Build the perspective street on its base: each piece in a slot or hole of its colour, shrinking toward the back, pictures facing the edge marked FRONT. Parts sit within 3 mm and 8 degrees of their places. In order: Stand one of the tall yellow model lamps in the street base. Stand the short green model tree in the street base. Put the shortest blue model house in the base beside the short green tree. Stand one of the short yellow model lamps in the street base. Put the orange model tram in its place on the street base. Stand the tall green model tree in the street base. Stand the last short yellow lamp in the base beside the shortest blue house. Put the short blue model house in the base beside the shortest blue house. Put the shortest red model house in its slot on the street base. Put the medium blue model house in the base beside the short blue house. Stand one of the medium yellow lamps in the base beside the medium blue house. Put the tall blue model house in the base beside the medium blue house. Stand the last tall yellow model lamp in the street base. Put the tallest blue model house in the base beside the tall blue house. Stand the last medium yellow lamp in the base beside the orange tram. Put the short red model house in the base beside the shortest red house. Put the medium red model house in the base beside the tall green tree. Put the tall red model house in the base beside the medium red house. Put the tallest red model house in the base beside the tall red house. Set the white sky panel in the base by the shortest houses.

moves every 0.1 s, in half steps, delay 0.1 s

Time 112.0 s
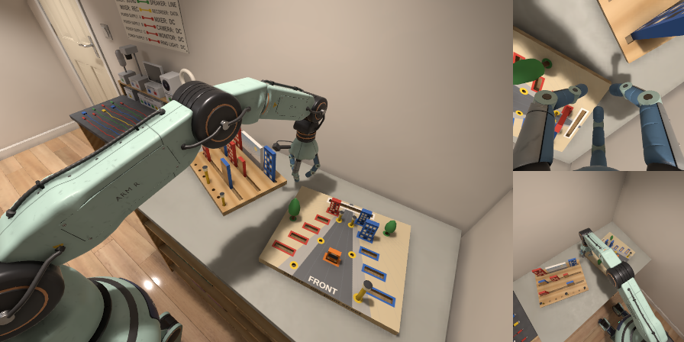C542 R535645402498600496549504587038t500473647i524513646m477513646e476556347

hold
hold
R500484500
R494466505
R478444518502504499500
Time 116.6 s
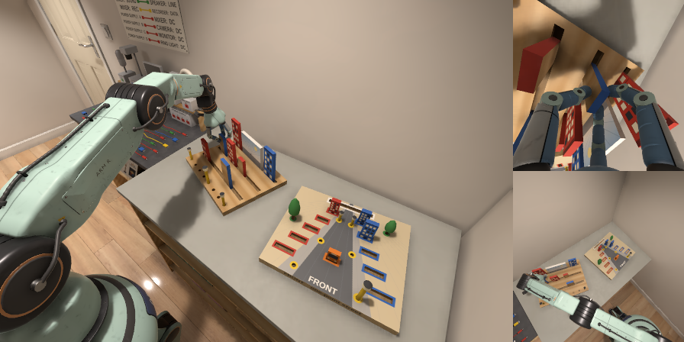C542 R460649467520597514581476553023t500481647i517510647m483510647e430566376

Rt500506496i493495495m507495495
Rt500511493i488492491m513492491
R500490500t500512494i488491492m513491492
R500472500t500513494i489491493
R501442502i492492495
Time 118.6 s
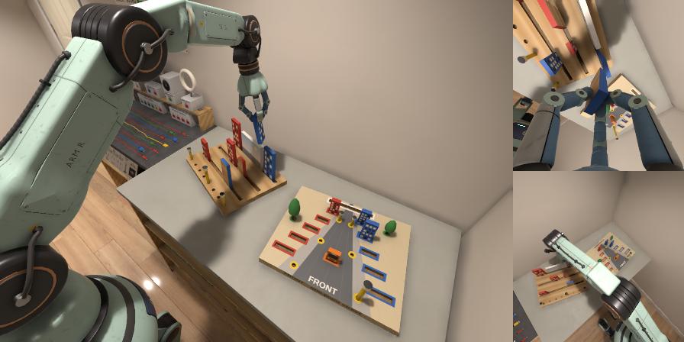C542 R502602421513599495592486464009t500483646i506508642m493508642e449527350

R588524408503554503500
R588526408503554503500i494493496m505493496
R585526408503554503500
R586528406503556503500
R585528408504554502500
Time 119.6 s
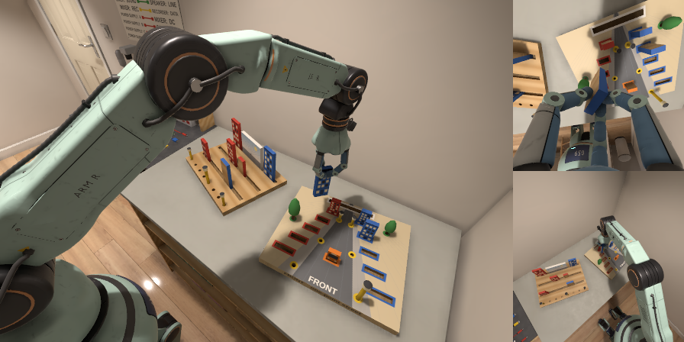C542 R549618369500600497515497401009t500482646i506507642m494507642e476533328

R582542410504552499500
R581546413504552499500
R577552417503548497500
R569560423505544496500
R553560441503534497500
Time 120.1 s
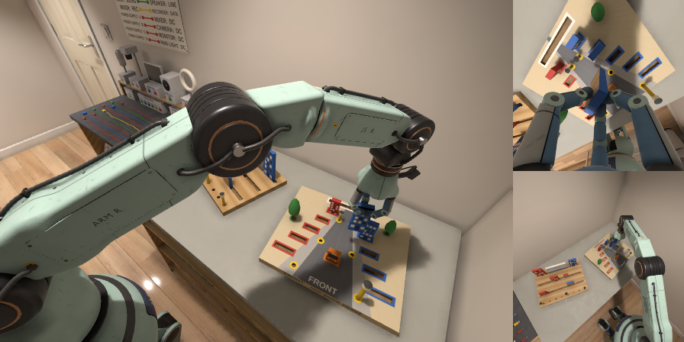C542 R571630345500600501466501406009t500482646i506507642m494507642e491548317

R530550468500520497500
R513534487500508497500
R503516497
R500506500
hold
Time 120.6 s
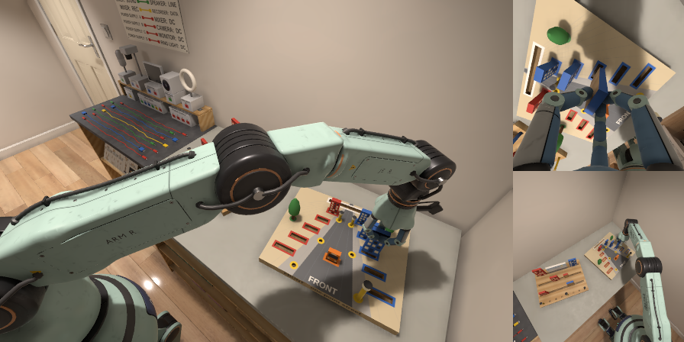C542 R579642336501600503450503414009t500482646i506507642m494507642e496559312

hold
hold
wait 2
R501502502
R503504503
R503508503
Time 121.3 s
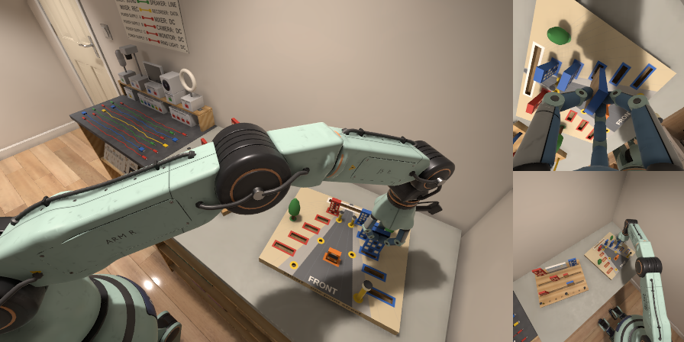C542 R579642336502600503450503413009t500482646i506507642m494507642e496559312

R501510502
R503510500
R503510500
R500508500
R500508500
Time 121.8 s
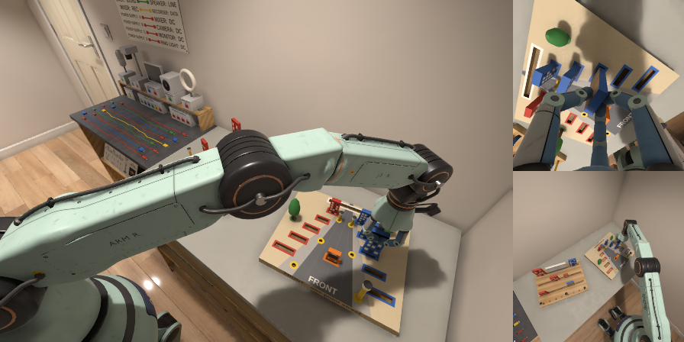C542 R580644336502600503450503413009t500482646i506507642m494507642e497562312

R500510500
R500510500
R500510500
R500510500
R500510500
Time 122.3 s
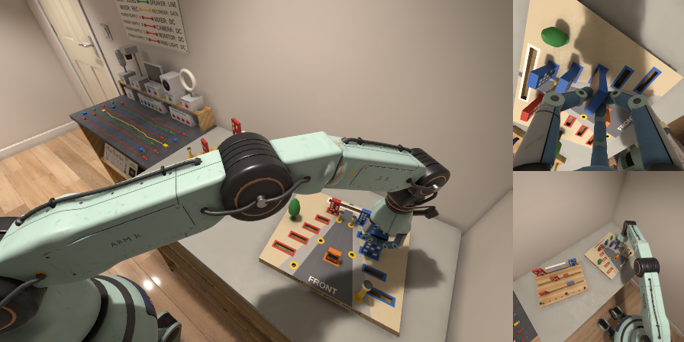C542 R580647336502600503450503413009t500482646i506507642m494507642e497564312

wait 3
Rt500509496i497496497m503495497
Rt500502499i499499499m501499499
Rt500498500i501501500m499501500
Rt500497500i503502501m497502501
Rt500494500i507503501m493503501
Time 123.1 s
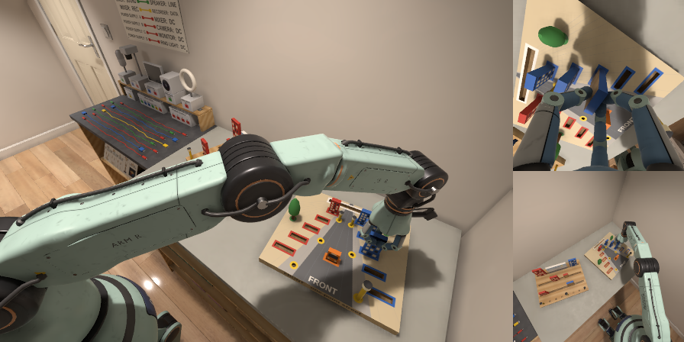C542 R580648336502600503450503413010t500481646i507508642m493508642e498564312

Rt500492500i512505503m488505503
Rt500495500i512504503m488504503
Ri509502503
Rm495501501
Ri503501501
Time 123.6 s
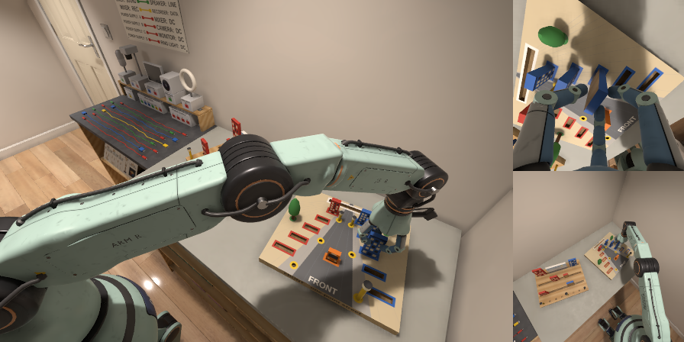C542 R580648336502600503450503413034t500473647i520513646m480513646e498564312

Rm498500501
hold
R498494501
R498478501
R490460503
R467442514500496500500
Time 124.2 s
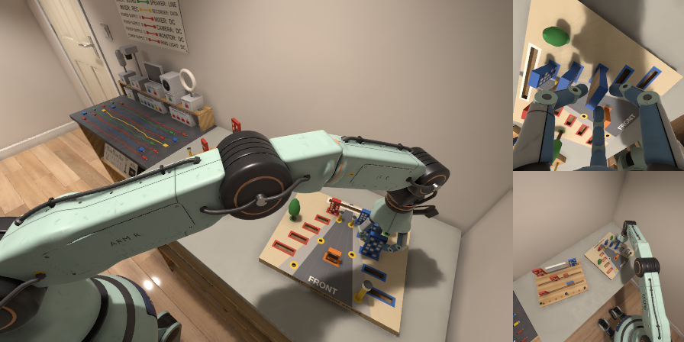C542 R579645337502600503450503413038t500473647i523514647m477513647e497563312

R440436528500492500500
R412448541499488498500
R391466547498484501500
R381482550498482501500
R380494552498482501500
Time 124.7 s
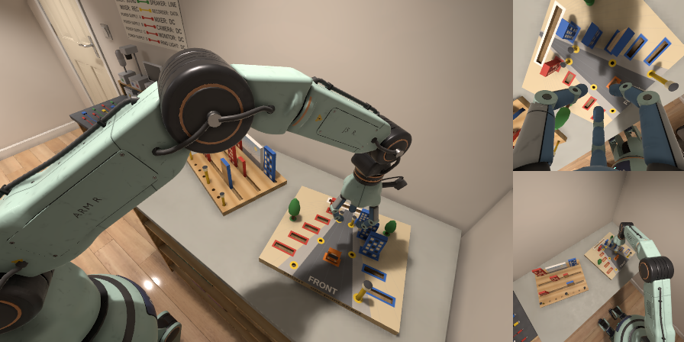C542 R558632346502600503460503409038t500473647i523514647m477513647e484536317

R382502552498482504500
R381506553498482504500
R379510555500482503500
R381514553498482501500
R382516552498484501500
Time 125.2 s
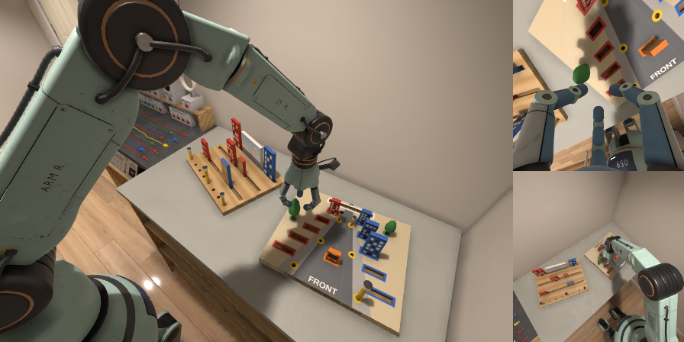C542 R528633360501600502474502403038t500473647i523514647m477513647e467519324

R382516552500484503500
R382518552500482503500
R384518551498482501500
R382520552498484501500
R382524552500484503500
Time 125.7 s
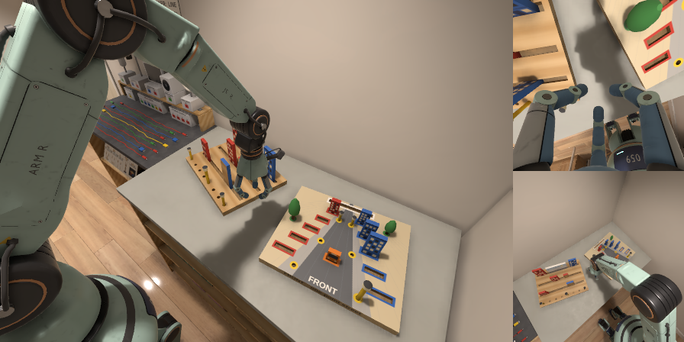C542 R492638376501600500492500400038t500473647i523514647m477513647e452513331

R390526548500484503500
R406528543501486502500
R436528529501490502500
R464524516
R485514507500498500500
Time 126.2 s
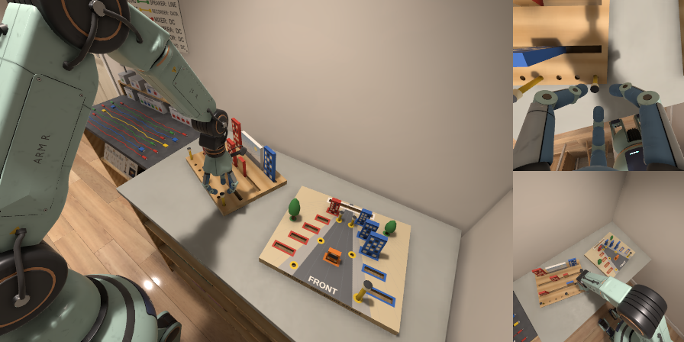C542 R468646387500600500504500400038t500473647i523514647m477513647e442514340

R496508501
R500504500
hold
hold
hold
hold
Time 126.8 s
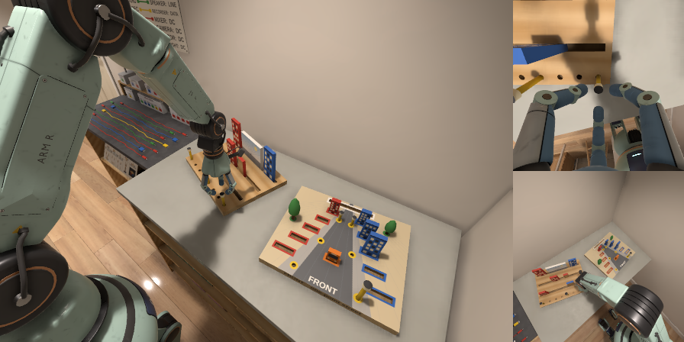C542 R467647387501600500505500400038t500473647i523514647m477513647e442515341

R502512499t500501499i498499499m502499499
R502524499t500506498i493496497m507496497
R501528502t500502500i497498499m504498499
R501526502t500506498i492495497m508495497
R500522500t500498501i503501501m497502501
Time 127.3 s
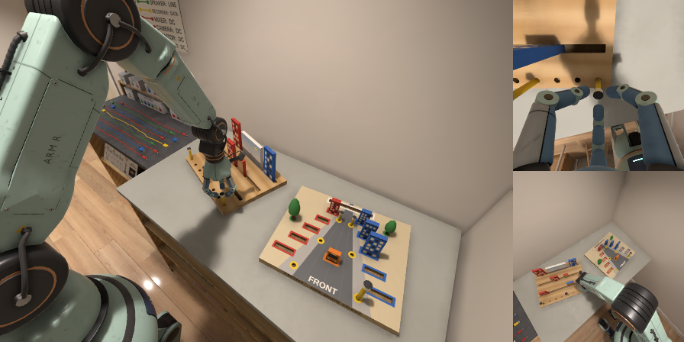C542 R467652387500600500505500400028t500477646i519511645m482511645e443517344

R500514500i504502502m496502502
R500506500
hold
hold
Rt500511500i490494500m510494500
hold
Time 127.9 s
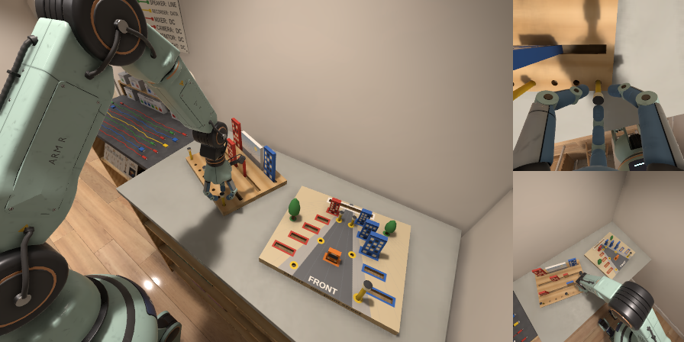C542 R467655387501600500505500400033t500475646i521512647m479512647e444519345

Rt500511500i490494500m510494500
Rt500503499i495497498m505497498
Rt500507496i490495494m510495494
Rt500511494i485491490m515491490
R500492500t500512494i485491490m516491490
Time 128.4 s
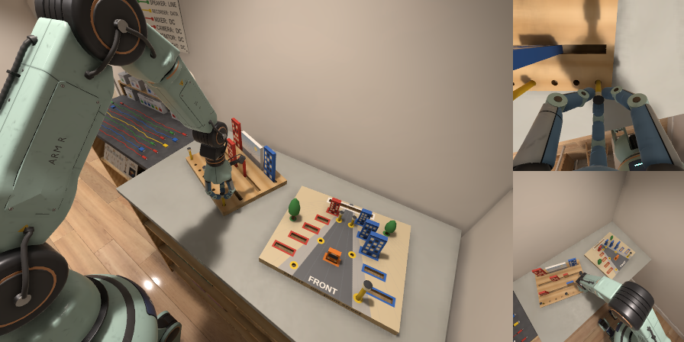C542 R467655387501600500505500400013t500485647i513507647m488507647e444519345

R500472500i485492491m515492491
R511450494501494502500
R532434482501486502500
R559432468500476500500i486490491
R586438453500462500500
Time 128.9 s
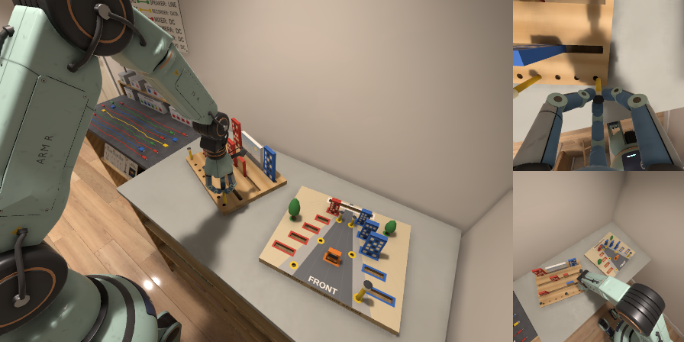C542 R469647386500600501508501400010t500487646i511508646m489505646e443513339

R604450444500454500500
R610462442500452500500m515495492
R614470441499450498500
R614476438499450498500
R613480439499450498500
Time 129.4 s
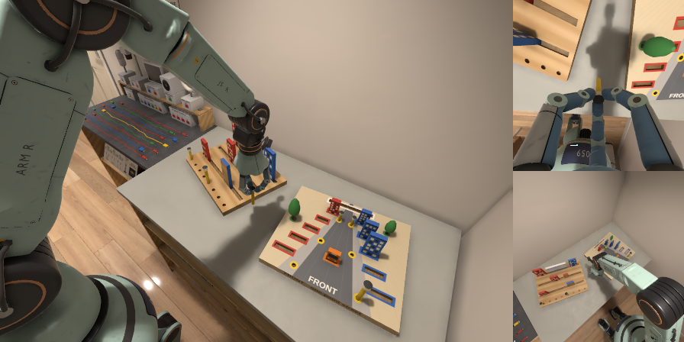C542 R498632370500600501549501413010t500487646i512507646m489505646e451510327

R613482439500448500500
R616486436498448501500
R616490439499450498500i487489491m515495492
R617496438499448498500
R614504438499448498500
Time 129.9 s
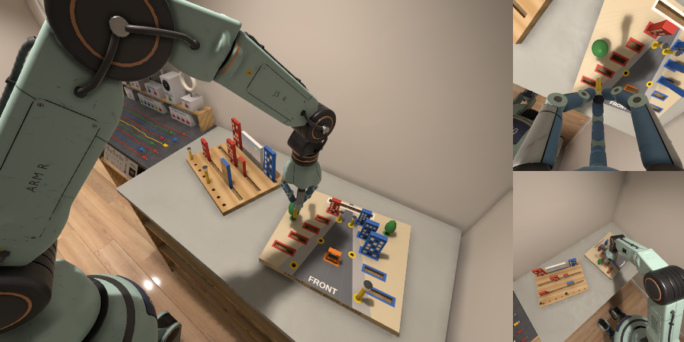C542 R529627353499600501584501446010t500487646i512507646m489505646e466516320

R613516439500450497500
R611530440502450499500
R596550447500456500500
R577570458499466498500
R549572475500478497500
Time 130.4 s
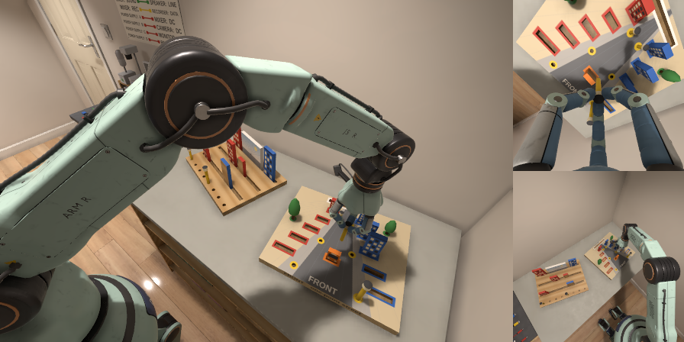C542 R559633336498600500599502489010t500487646i513506646m490506645e485534314

R522560489500488497500
R507540496
R500520500
R498508501
hold
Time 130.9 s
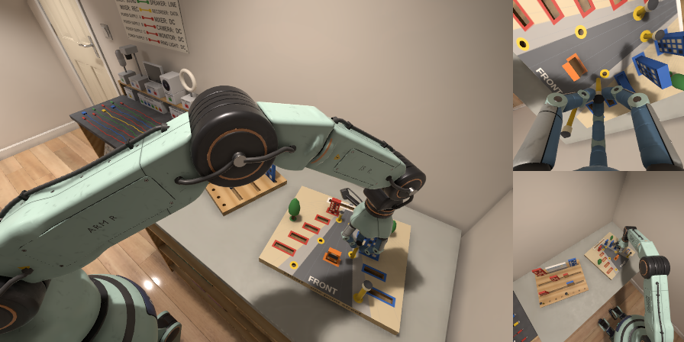C542 R566647333499600500600501500010t500487646i513506646m490506645e491546312

hold
hold
Ri485490491m513495493
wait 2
R501500502
R504502505
R506504508502500499500
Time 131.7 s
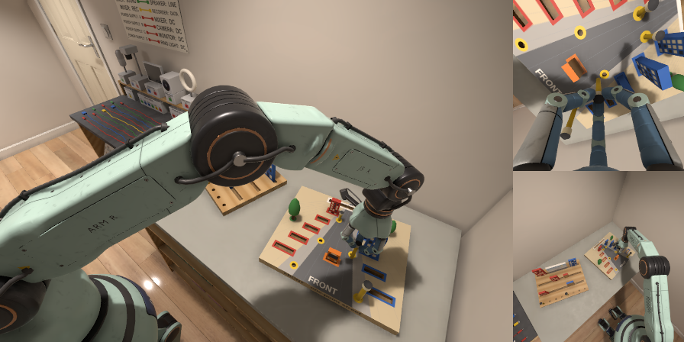C542 R566647333500600500600500500010t500487646i513506646m490506646e491546313

R506504508
R505504506502500499500
R505506506503500500500
R505506506
R504506505502500499500
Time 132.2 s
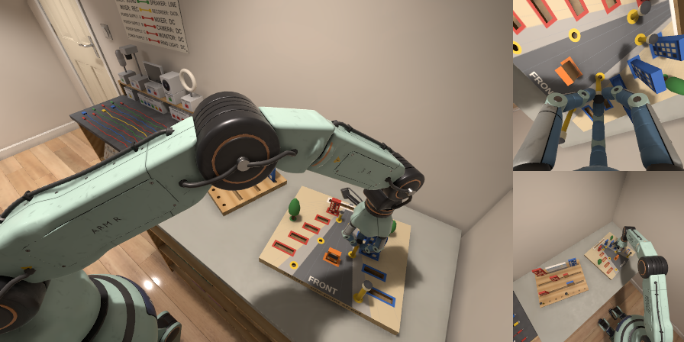C542 R568649335500600502600500500010t500487646i513506646m490506646e492548313

R503506503
R501506502
R501508502
R500510500
R500512500
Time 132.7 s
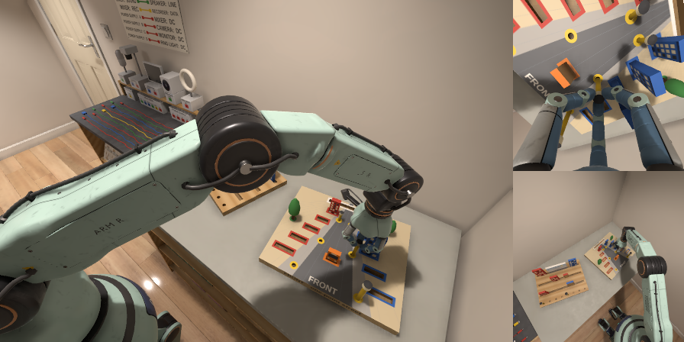C542 R569650336501600502600499500010t500487646i513506646m490506645e493550313

R500500500
hold
hold
hold
Rt501512494m512495494
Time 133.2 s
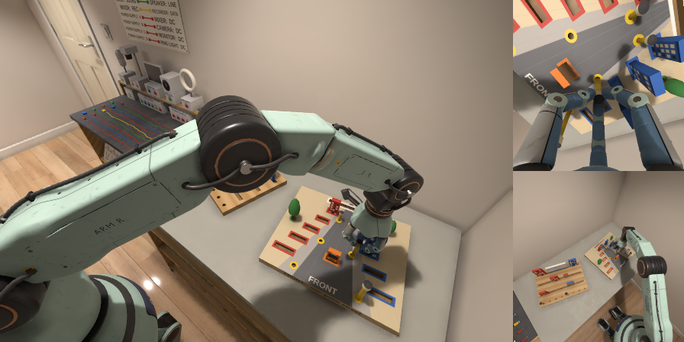C542 R569650336501600502600499500010t500487646i513506646m490506645e493549313

hold
R500500500
R498494501
R497490500t501512494i484489490
R489492496
R482496491
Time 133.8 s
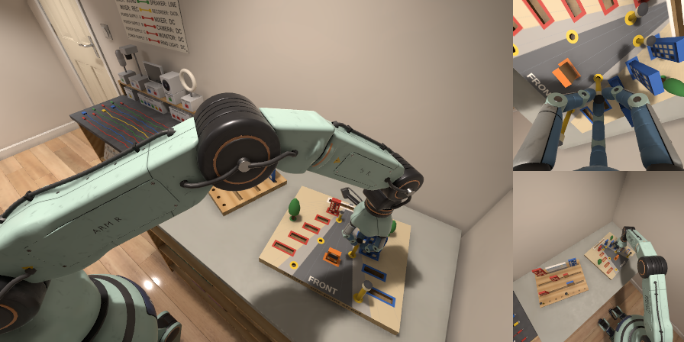C542 R568649336501600502600499500010t500487646i513507646m489506646e492549313

R480492491
R481490492
R489492496
hold
hold
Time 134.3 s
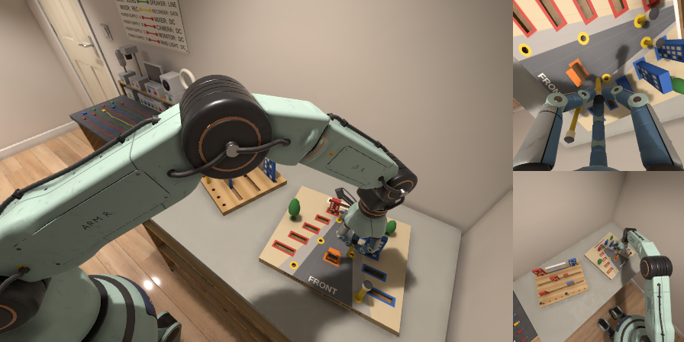C542 R564647334501600502600499500010t500487646i513507646m489506646e490542313

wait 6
R502500499
hold
hold
Rt501512494m511495494
R503502500
R507502502t501512494
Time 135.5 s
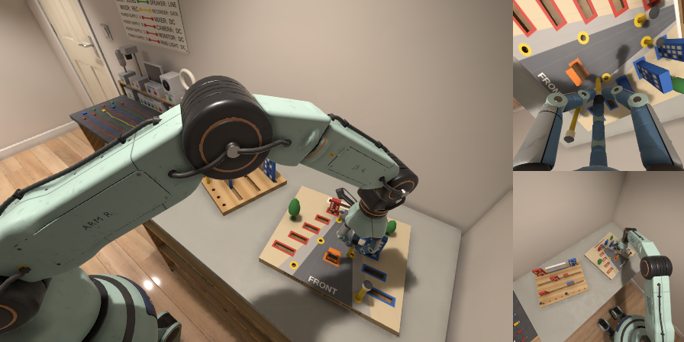C542 R564647334501600502600499500010t500487646i513507646m489506646e490543313

R508502504t501512494
R508504504499500498500t501512494
R508504504t501512494
R509504505t501512494
R508504504t501512494
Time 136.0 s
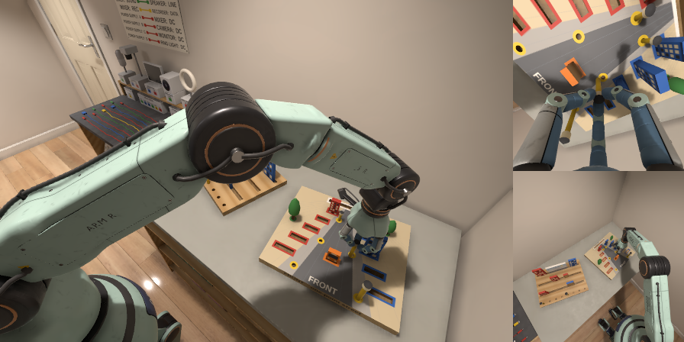C542 R566648335501600502600499500010t500487646i513507646m489506646e491545313

R508506504t501512494
R508506504500500497500t501512494
R507506502t501512494m511496495
R504506502t501512494
R503508500t501512494
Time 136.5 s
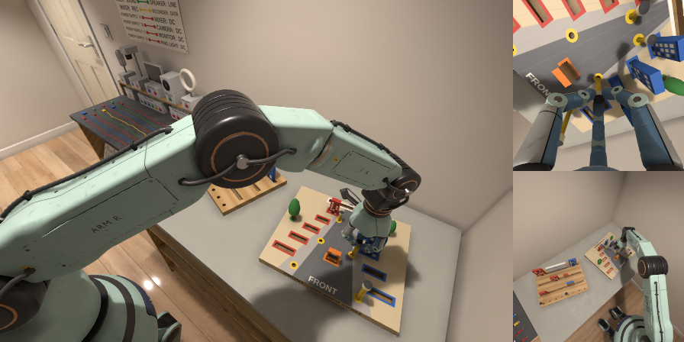C542 R568649336503600502600497500010t500487645i513507646m489506646e492548314

R500508500t501512494
R500508500t501512494m511495494
R500510500t501511494
R500510500t501511494
R500510500t501511494
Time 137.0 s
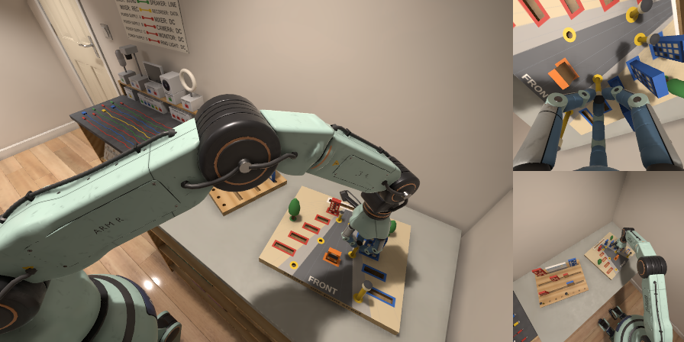C542 R569652336503600502600497500010t500487645i512507646m489506646e493549314

R500510500t501511494
R500508500t501511494
Rt501511494
R500500500t501511494
Rt501511494
Rt501511494
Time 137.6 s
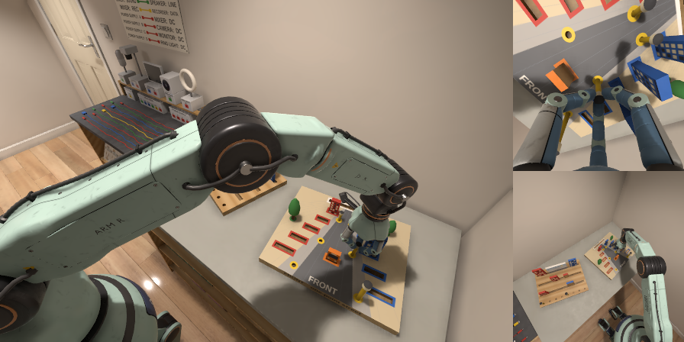C542 R569653336503600502600497500010t500487645i512507646m489506646e493550314

Rt501511494
Rt501511494
Rt501511494
Rt501507497i490493495m506497497
Rt500501499i498499499m501500499
Rt500498500i501501500m499501500
Rt500496500i503502500m497502500
Rt500492500i507504500m492505500
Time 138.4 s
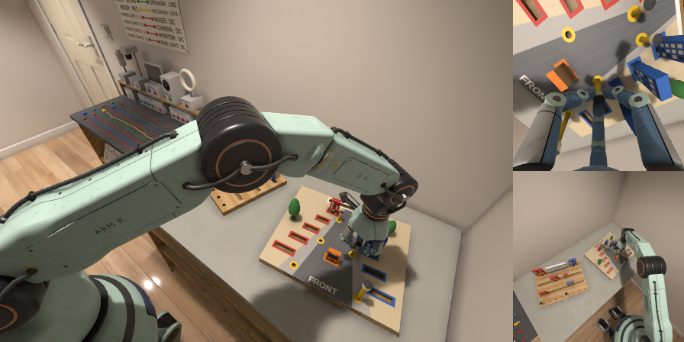C542 R569653336503600502600497500013t500486645i514508647m488507646e493550314

Rt500490501i508505500m490506500
Rt500494501i506503500m493504500
hold
Rt500499500
hold
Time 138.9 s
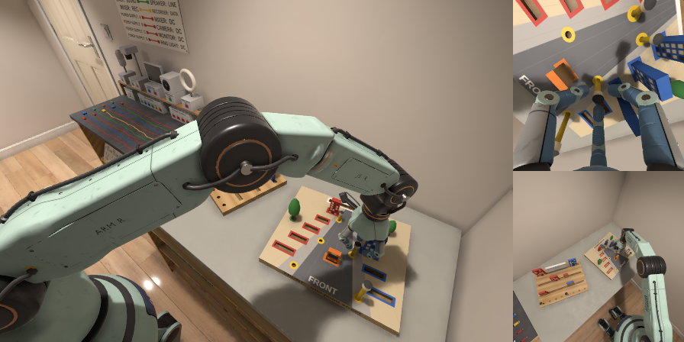C542 R569653336503600502600497500033t500476646i521512646m479512646e493550314

R500492500
R498476501
R486460511500498500500
R461446532498494501500
R435442550498488501500
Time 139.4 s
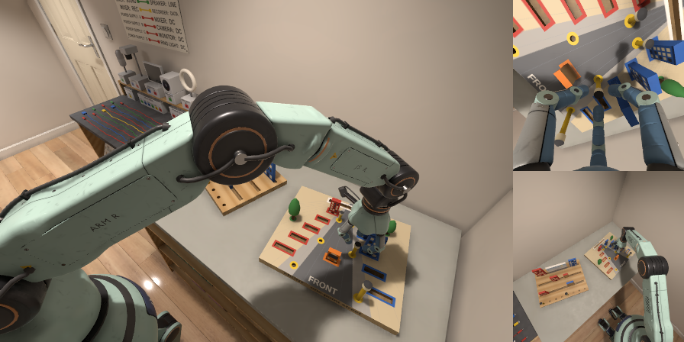C542 R566647337503600502600497501034t500475646i522512646m479512646e491546314

R417448565498486501500
R407462576498484501500
R401474581500484503500
R399480582500484503500
R399482582500484503500
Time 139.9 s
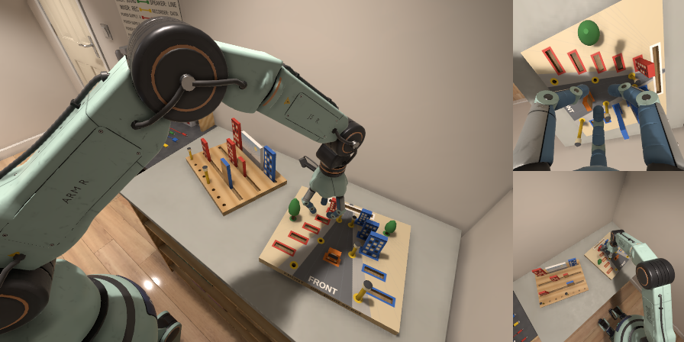C542 R542636357502600501599498515034t500475646i522512646m479512646e476528322

R401486581500482503500
R399490582501482502500
R399492582501484502500
R399492582498484501500
R398494583498482501500
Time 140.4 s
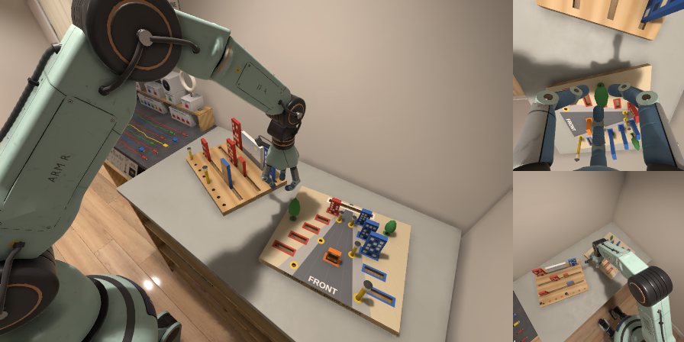C542 R514632380501600501595498531034t500475646i522512646m479512646e461520332

R399496582500482503500
R399498582500484503500
R399498582501484502500
R401502581501482502500
R404506578498484501500
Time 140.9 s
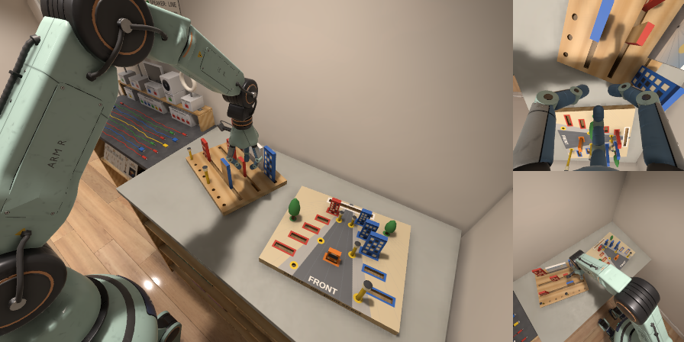C542 R489631401501600500590499545034t500475646i522512646m479512646e448518342

R416512568498486501500
R444514545501490502500
R468516524
R488512510501498502500
hold
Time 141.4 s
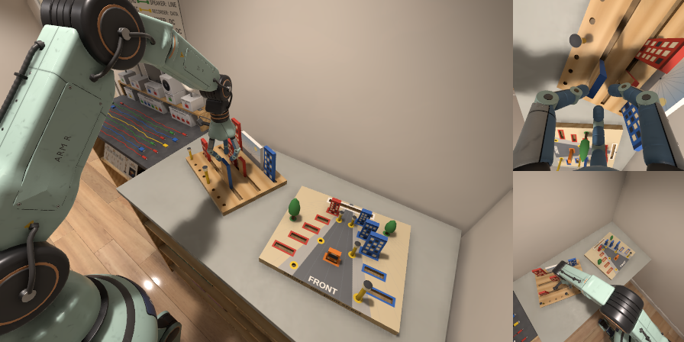C542 R470634416500600499584500554034t500475646i522512646m479512646e441522350

R500504500
R502502499
hold
hold
R500500500
hold
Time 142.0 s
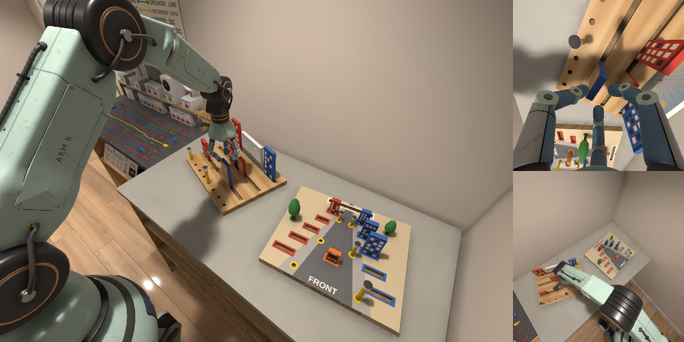C542 R469635416500600500584500555034t500475646i522512646m479512646e441523351

hold
R500514500t500498500i502501500m498501500
R500528500
R500536500
R500532500
R499524498
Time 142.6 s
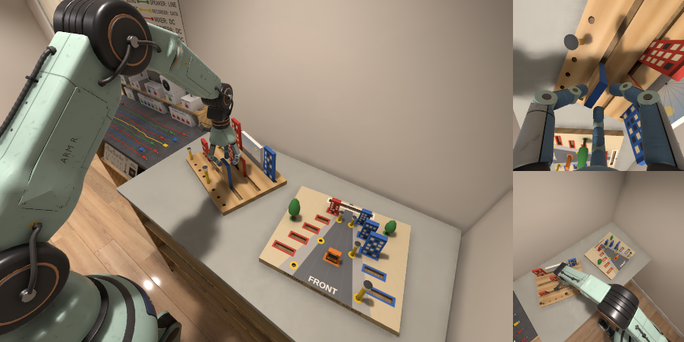C542 R469641416500600500584501555038t500473646i524513646m477513646e442526353

R499514498
R500506500
hold
hold
hold
Rt500511500i490494500m509495500
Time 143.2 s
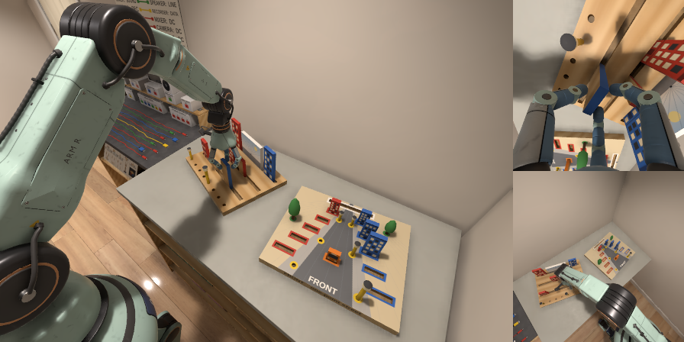C542 R469644416500600500584500555038t500473646i524513646m477513646e442527354

hold
Rt500512500i489494500m510494500
Rt500500499i498499499m501499500
Rt500504497i495496496m505496497
Rt500510495i490492493m510493493
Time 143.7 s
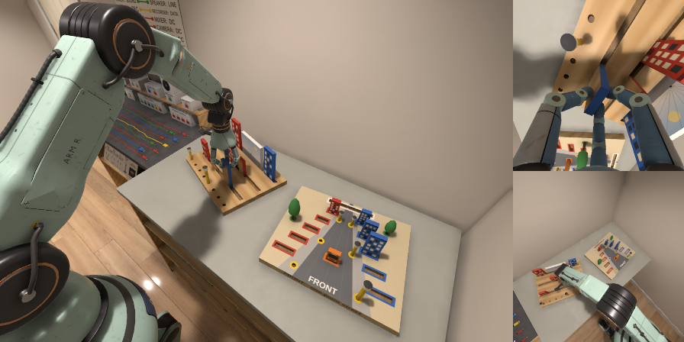C542 R469644416500600500584500555020t500482647i514509647m485510647e442527354

Rt500513494i488491492m512491492
Ri491492494m508492494
R500490500t500513494i491492494m508493495
R500474500
R508448494502506499500
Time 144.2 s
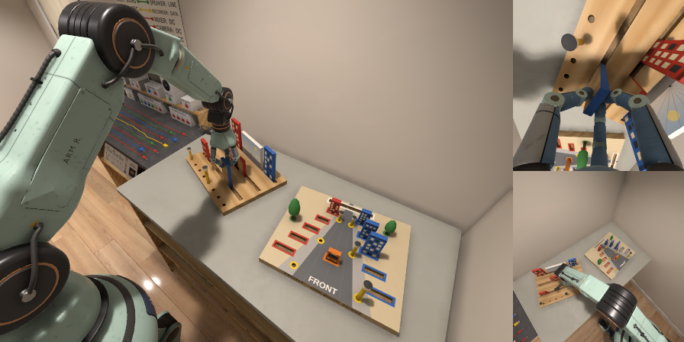C542 R469643416500600500584500555010t500483646i507508643m492508643e442527354

R520420484500514500500
R537410467500526500500
R561414448500542500500
R579428433498556501500
R586446425498560501500
